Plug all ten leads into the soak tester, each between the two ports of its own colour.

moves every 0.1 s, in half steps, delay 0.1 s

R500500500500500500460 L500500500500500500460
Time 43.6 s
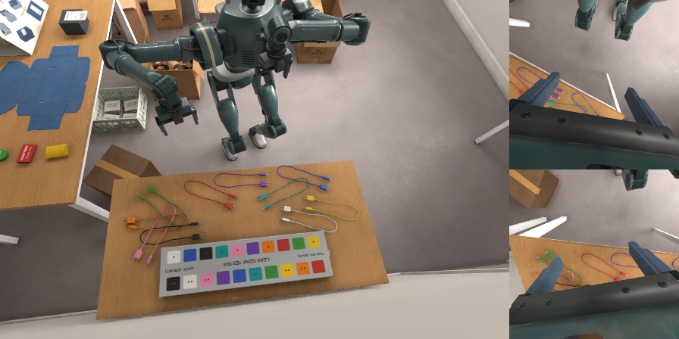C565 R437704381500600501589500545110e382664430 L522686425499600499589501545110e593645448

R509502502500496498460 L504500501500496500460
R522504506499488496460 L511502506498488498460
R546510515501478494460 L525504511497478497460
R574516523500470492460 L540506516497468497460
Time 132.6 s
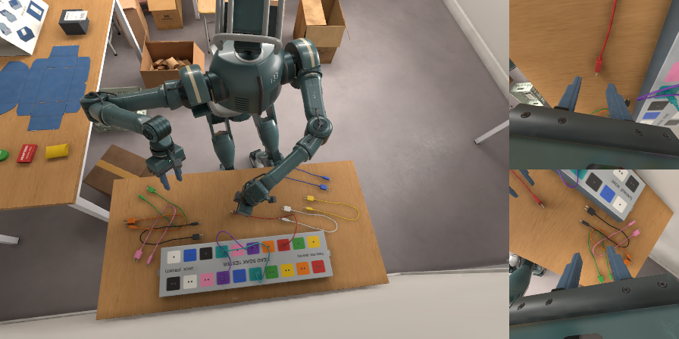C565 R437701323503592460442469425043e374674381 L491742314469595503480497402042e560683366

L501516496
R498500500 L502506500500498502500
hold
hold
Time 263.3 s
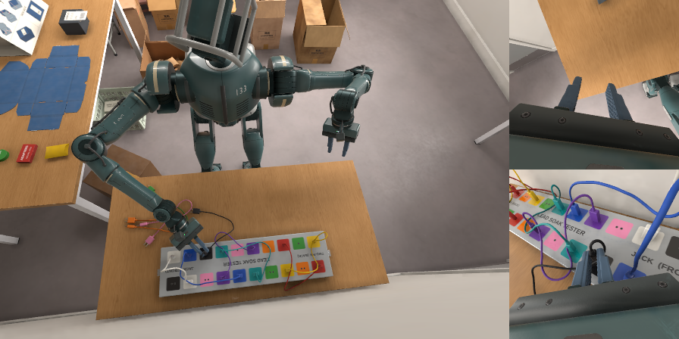C565 R463744271559558444431501428011e376677342 L583700355516593466415530543041e610683429

R500518502
R500518502
hold
hold
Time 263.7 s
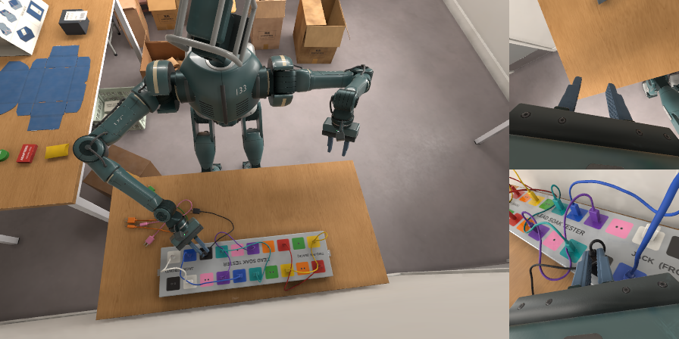C565 R463744271560556443431500427011e376680342 L583699355516593466415530543041e610683429

R500506502
R500492502e505472497 Le500498500
R499480506
R499472513
R496480529
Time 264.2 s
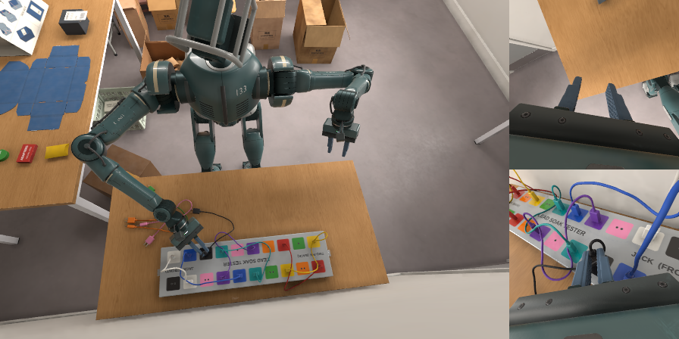C565 R463743272559558444431500428011e376676342 L583700354516593466415530543041e610683429

R496484540
R495494534
R496504519
R500506508
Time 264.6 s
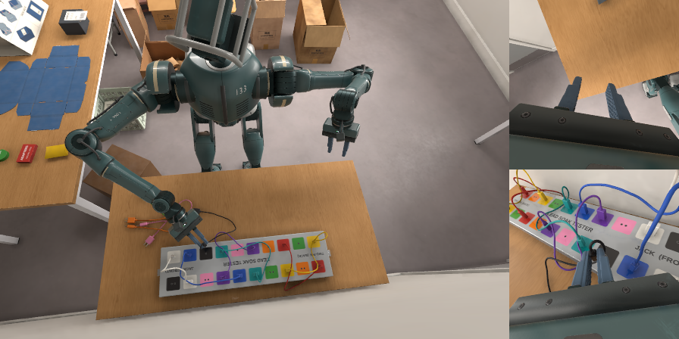C565 R462739279559558444431500428011e371676345 L583699355516593466415530543041e610683429

hold
hold
hold
R505506487510498510500
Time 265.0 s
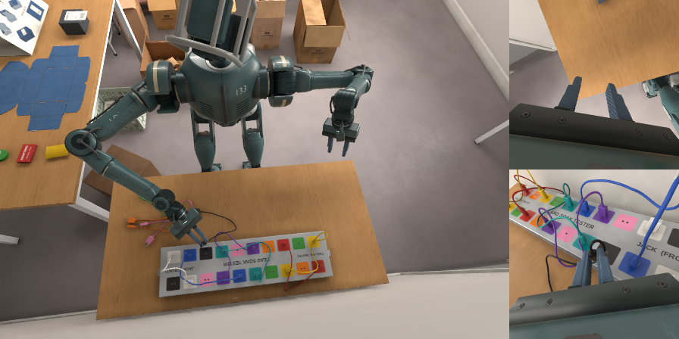C565 R462740280559558444431501428011e370677346 L583700355516593466415530543041e610683429

R508508470518498519500
R504504462511500514500
R497506468503502505500e530482485
R496510480e505514495
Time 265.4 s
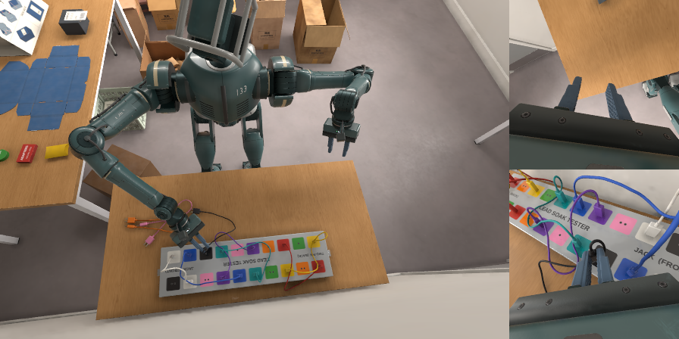C565 R463741274554567449432500427011e381665340 L583700355516593466415530543041e610683429

R500508490e501520496
R501510496
R500510498
R500512500
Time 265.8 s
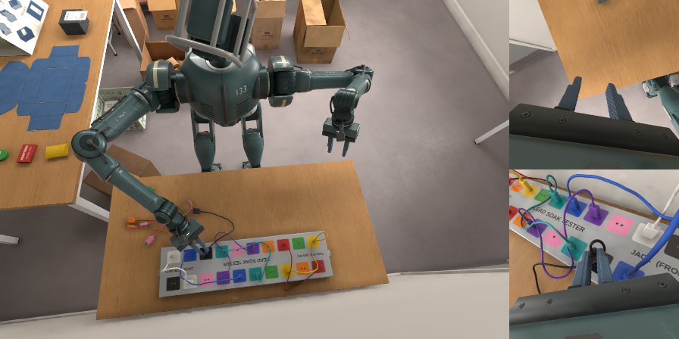C565 R463743272554567449431500427011e382667339 L583699355516593466415530543041e610683429

R500512500
R500516502
R500520502
R502520502
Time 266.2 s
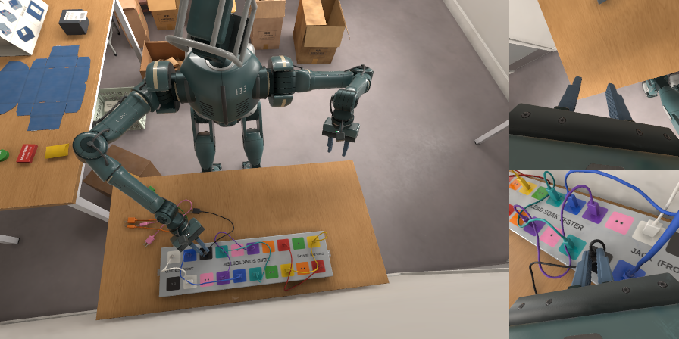C565 R462745272554567449431500428011e381670339 L583699355516593466415530543041e610683429

hold
hold
hold
R502520502
R502532502
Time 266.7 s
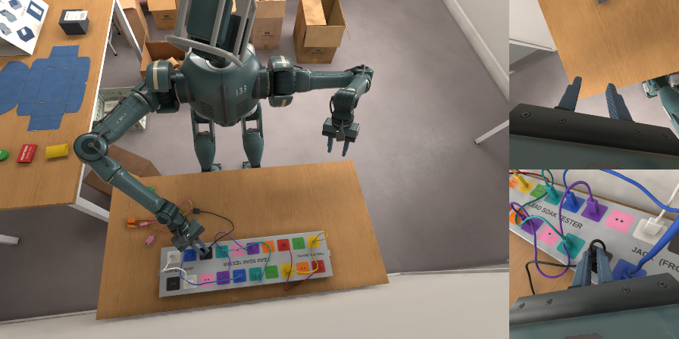C565 R462746272554567449431500428011e381672339 L583700355516593466415530543041e610683429

R502534502
R502536502
R502536502
hold
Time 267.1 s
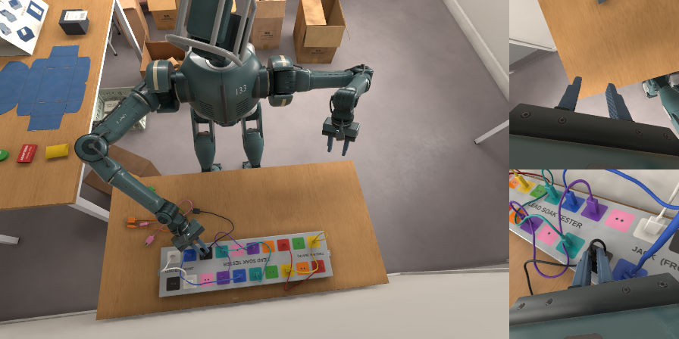C565 R462747272555565448431500427011e380674339 L583699355516593466415530543041e610683429

hold
hold
R500522502
R502510502
R502502502
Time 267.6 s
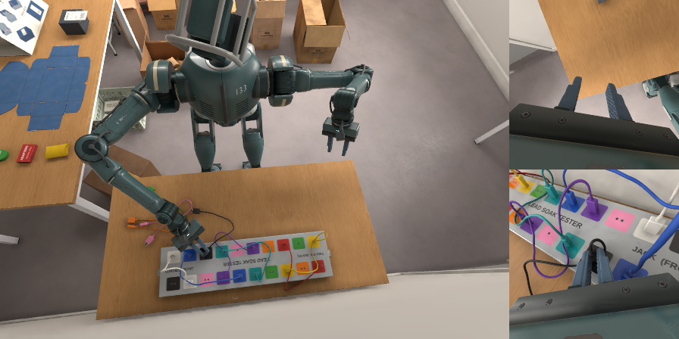C565 R463747272555566448431500427011e380674339 L583700355516593466415530543041e610683429

R502498502
hold
hold
R502514502e505502497
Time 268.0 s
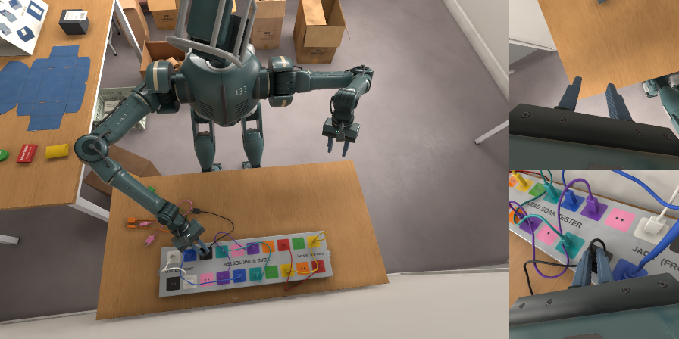C565 R463747271554567449431500428011e381673339 L583700355516593466415530543041e610683429

R500530502
R500538502
R500546502
hold
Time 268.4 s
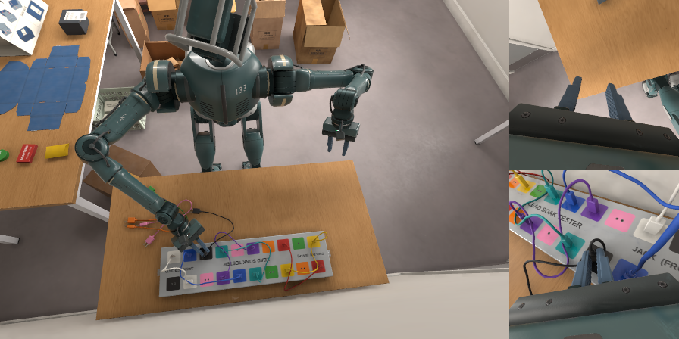C565 R463747272555565448431500427011e381674339 L583699355516593466415530543041e610683429

R500540502
R501524504
R501508504
R501500504
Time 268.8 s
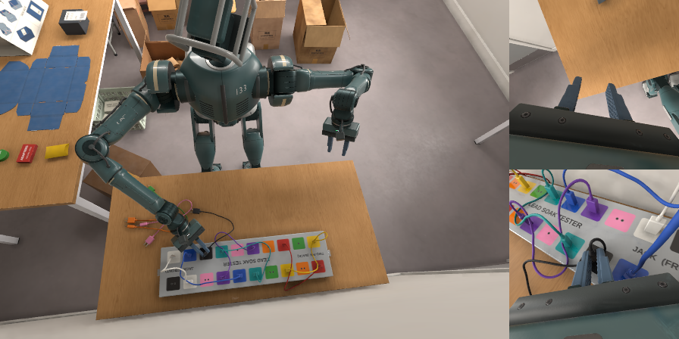C565 R463748271555565448431500427011e380675339 L583700355516593466415530543041e610683429

R503494503
hold
hold
R502494502502500500514
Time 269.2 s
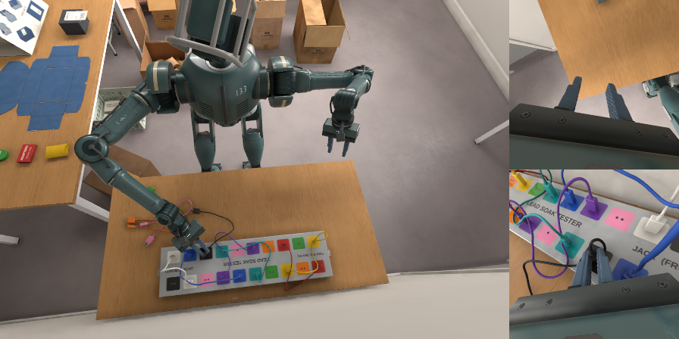C565 R463748271554567449431500428011e381673339 L583700354516593466415530543041e610683429

hold
hold
hold
R501494504
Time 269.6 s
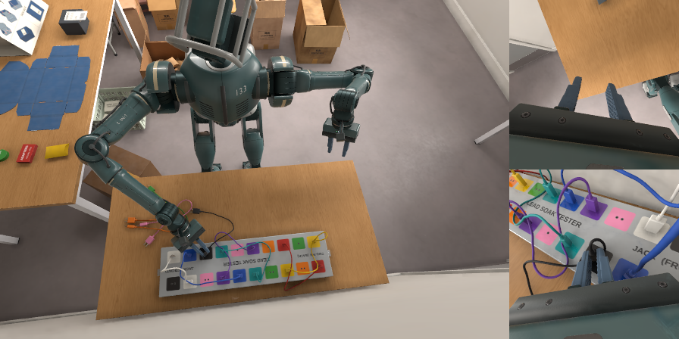C565 R463748271554567449431501428012e381673339 L583699354516593466415530543041e610683429

R496502501500500502500
R496500499
R495496503
R491490506e493486506
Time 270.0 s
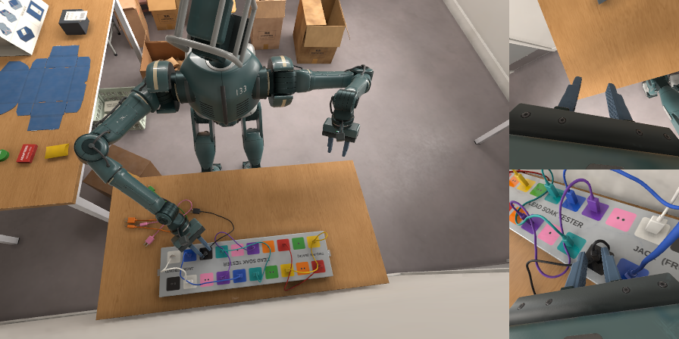C565 R463747272554567450431501427025e381672339 L583700355516593466415530543041e610683429

R485480514e484482512
R476470520500500502518e470486521
R471466525502498508500e467476526
R471468529503496516500e478468521
